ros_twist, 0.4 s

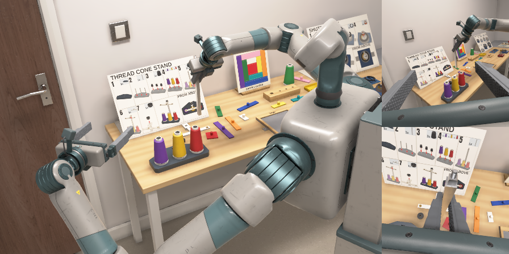R 708 -236 282, 60 -28 -75, -42 -91 0, 13. L 557 340 395, 36 -93 -10, -93 -37 3, 128. Base. Camera -315 947 1019, 57 -63 -52, -76 -64 -6

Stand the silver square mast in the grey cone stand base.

right_twist: {linear: {x: 0.031, y: 0.209, z: -0.085}, angular: {x: -0.01, y: 0.00, z: 0.00}}
right_gripper: {position: 0.000}
left_twist: {linear: {x: 0.000, y: 0.001, z: 0.000}, angular: {x: 0.00, y: 0.00, z: 0.00}}
left_gripper: {position: 0.128}
cmd_vel: {linear: {x: 0.000, y: 0.000}, angular: {z: 0.000}}
